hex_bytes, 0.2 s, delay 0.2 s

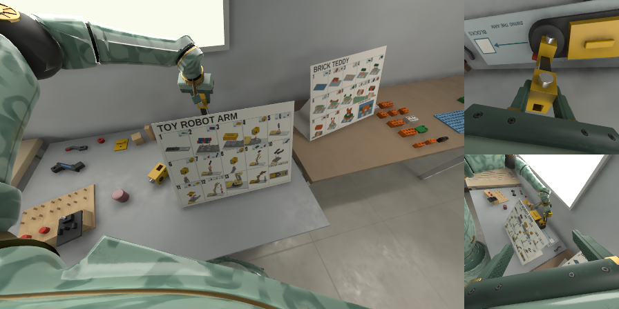R 309 -1 245, -75 53 39, 16 -42 89, 110. L -119 378 538, 2 92 39, -100 0 7, 38. Base. Head 13 55. Camera 556, 0 82 58, 100 0 0

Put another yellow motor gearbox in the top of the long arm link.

8008008008008008000007FB7ED7F48647FF8FAC00800800800800800
